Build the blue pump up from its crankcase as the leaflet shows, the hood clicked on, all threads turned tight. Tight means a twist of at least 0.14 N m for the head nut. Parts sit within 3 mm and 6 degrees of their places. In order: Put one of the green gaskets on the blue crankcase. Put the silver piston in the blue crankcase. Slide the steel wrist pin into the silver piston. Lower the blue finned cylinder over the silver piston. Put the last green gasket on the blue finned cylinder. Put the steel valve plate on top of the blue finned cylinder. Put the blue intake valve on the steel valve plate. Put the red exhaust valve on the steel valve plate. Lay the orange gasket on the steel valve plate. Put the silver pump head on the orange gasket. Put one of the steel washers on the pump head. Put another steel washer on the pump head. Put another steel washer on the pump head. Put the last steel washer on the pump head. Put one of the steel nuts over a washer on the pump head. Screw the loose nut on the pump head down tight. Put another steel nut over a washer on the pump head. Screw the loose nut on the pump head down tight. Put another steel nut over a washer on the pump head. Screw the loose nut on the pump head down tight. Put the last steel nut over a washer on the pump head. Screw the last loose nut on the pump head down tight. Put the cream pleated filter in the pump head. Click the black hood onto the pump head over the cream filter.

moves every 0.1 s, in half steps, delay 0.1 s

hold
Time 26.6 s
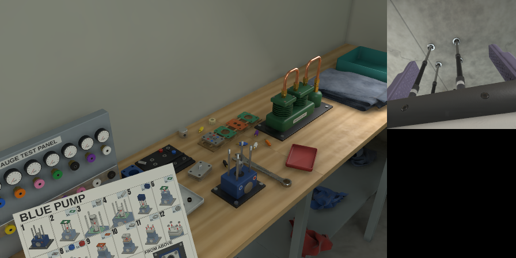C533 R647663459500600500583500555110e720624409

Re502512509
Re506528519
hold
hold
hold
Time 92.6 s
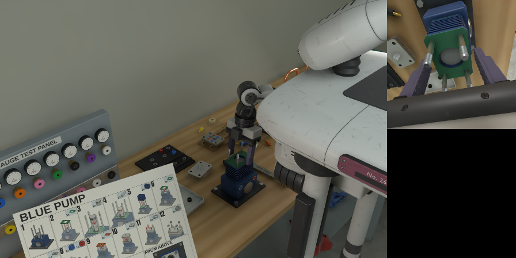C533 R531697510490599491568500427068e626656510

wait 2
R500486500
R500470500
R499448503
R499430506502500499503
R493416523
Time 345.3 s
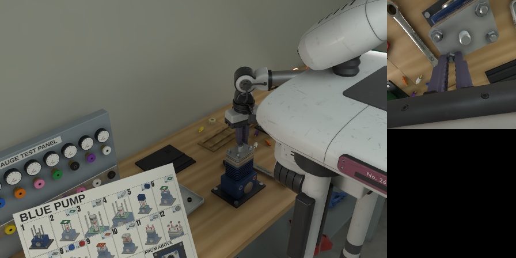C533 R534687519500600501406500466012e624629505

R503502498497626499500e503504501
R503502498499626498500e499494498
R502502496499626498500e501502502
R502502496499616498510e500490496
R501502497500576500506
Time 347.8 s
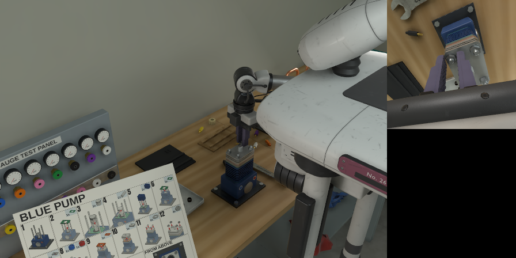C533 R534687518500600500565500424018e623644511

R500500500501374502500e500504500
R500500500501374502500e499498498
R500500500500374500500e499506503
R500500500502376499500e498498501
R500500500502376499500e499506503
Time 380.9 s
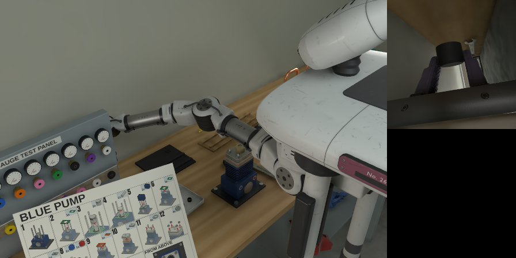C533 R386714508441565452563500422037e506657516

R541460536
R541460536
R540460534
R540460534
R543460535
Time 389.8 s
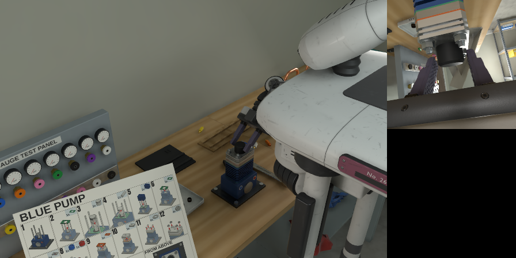C533 R530684508444565448568501427047e639640490

hold
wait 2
R500490500
R501476502500500500506
R502458503
R507446507500500500526
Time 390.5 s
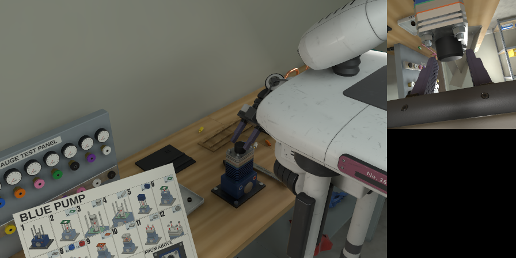C533 R530681508444565448568501427045e639639489

R517434516e498474489
R527428525500500500534e497472488
R532434529e498478489
R530446526500500500511e497488495
R523464521e498490497
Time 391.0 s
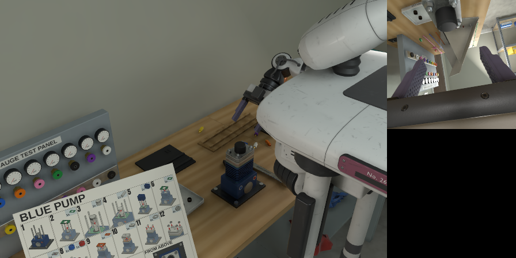C533 R535665513444565449568501427090e639633487

R516476514
R507488507
hold
hold
hold
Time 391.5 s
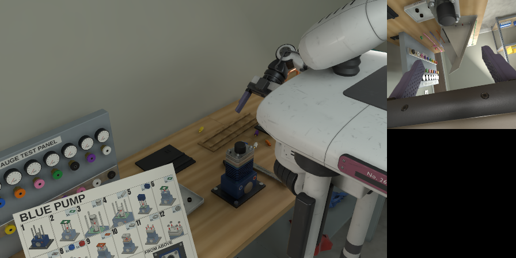C533 R538660516444565449568501427090e638632486

hold
hold
hold
hold
hold
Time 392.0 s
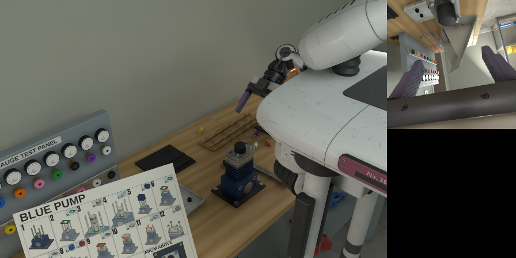C533 R538661516444565449568501427090e638632486

done
